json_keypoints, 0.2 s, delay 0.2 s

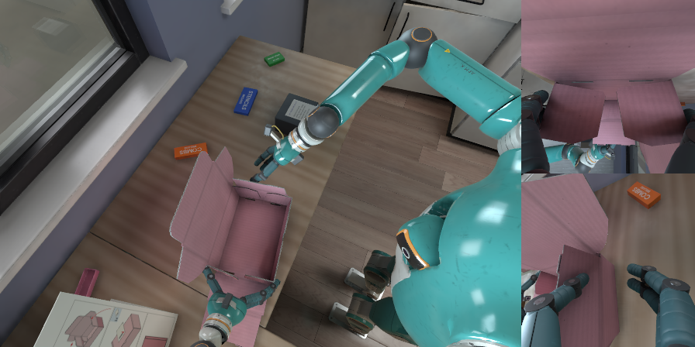R 555 12 118, 50 49 -71, 24 -87 -42, 54, tips 0 -36 146, 12 35 147, -12 35 147. L 457 252 39, 18 -83 -53, 98 20 1, 126, tips 0 101 126, 12 -86 139, -12 -91 135. Base. Camera 326 319 824, 28 -38 -88, -85 -52 -4
{"right": {"points": [495.2, -46.7, 203.4, 546.5, 43.9, 133.4, 564.4, -20.2, 102.2], "thumb": [0.0, -35.8, 145.5], "index": [11.5, 34.7, 146.6], "middle": [-11.5, 35.0, 146.8]}, "left": {"points": [436.0, 351.4, 103.4, 528.9, 267.1, 40.2, 385.9, 237.4, 38.4], "thumb": [0.0, 100.6, 126.4], "index": [11.5, -86.2, 139.0], "middle": [-11.5, -90.5, 135.4]}, "base": [0.0, 0.0, 0.000]}

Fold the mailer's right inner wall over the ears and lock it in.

{"right": {"points": [490.8, -30.5, 181.0, 539.1, 68.3, 120.3, 556.1, 7.7, 80.7], "thumb": [0.0, -37.4, 145.7], "index": [11.5, 34.6, 146.6], "middle": [-11.5, 34.7, 146.7]}, "left": {"points": [436.0, 351.5, 103.2, 528.8, 267.1, 39.9, 385.7, 237.6, 38.1], "thumb": [0.0, 68.1, 144.6], "index": [11.5, -51.0, 151.5], "middle": [-11.5, -54.5, 150.8]}, "base": [-0.1, 0.1, 0.000]}
